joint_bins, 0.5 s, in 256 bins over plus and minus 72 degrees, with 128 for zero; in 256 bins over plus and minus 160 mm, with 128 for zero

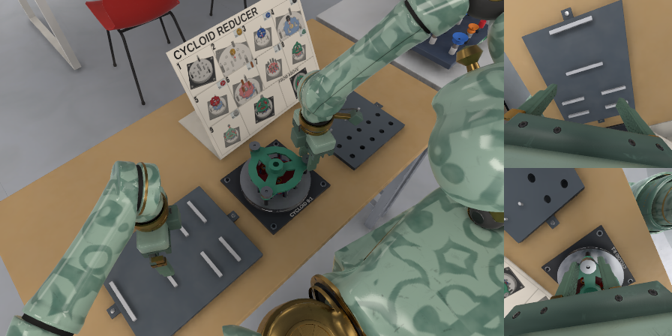R joints 146 -6 -141 107 155 -45 174, 422 -20 90, 0 1 -100, -99 15 0, 35. L joints 111 80 -96 130 -123 112 85, 376 347 116, 1 0 -100, 96 -29 1, 110. Torso joints 272. Base. Camera 66 308 754, 50 -25 -83, -48 -88 -2

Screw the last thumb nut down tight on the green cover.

114 143 145 128 103 108 75 82 128 128 128 128 128 128 128 254 127 128 128 128
